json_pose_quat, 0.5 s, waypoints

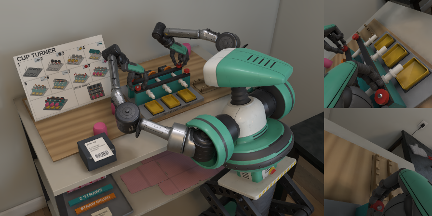R 610 -172 127, 1 0 -100, -53 -85 0, 11, tips 18 30 123, 23 50 123, 7 62 128, -10 43 56, -22 41 51. L 593 113 127, 0 0 -100, 29 96 0, 36, tips 15 -21 124, 24 -73 125, 7 -72 125, -10 -40 66, -21 -39 60. Base. Camera -505 975 1064, 58 -54 -61, -68 -73 -1
{"right": {"position": [0.610, -0.172, 0.127], "rotation": [0.001, 0.961, -0.277, 0.004], "gripper": 0.011, "thumb": [0.018, 0.030, 0.123], "index": [0.023, 0.050, 0.123], "middle": [0.007, 0.062, 0.128], "ring": [-0.010, 0.043, 0.056], "little": [-0.022, 0.041, 0.051]}, "left": {"position": [0.593, 0.113, 0.127], "rotation": [0.000, -0.148, -0.989, 0.000], "gripper": 0.036, "thumb": [0.015, -0.021, 0.124], "index": [0.024, -0.073, 0.125], "middle": [0.007, -0.072, 0.125], "ring": [-0.010, -0.040, 0.066], "little": [-0.021, -0.039, 0.060]}, "base": [0.000, 0.000, 0.000]}

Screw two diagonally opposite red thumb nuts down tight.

{"right": {"position": [0.605, -0.166, 0.128], "rotation": [-0.001, 0.978, -0.209, -0.002], "gripper": 0.016, "thumb": [0.018, 0.027, 0.124], "index": [0.024, 0.052, 0.123], "middle": [0.007, 0.064, 0.128], "little": [-0.022, 0.042, 0.051]}, "left": {"position": [0.592, 0.115, 0.127], "rotation": [0.001, -0.134, -0.991, 0.000], "gripper": 0.019, "thumb": [0.016, -0.031, 0.123], "index": [0.023, -0.068, 0.125], "middle": [0.007, -0.067, 0.124], "little": [-0.021, -0.040, 0.059]}}
